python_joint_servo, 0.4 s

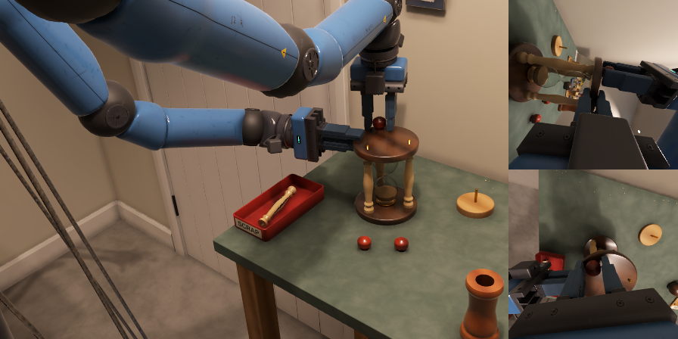R joints -20 49 43 0 -92 167, 658 -7 168, 0 0 -100, 54 -84 0, 31. L joints -2 18 51 101 -64 -24, 608 4 146, 45 -89 0, 0 0 100, 13. Torso joints 787. Base. Camera -96 -718 718, 46 72 -52, 79 -60 -12
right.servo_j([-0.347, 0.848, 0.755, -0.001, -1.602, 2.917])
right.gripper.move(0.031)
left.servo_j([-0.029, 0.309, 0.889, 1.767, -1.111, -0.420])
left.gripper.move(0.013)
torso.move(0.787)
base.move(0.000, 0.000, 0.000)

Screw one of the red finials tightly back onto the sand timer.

right.servo_j([-0.346, 0.847, 0.757, -0.001, -1.604, 2.509])
left.servo_j([-0.029, 0.310, 0.886, 1.768, -1.112, -0.420])
left.gripper.move(0.000)
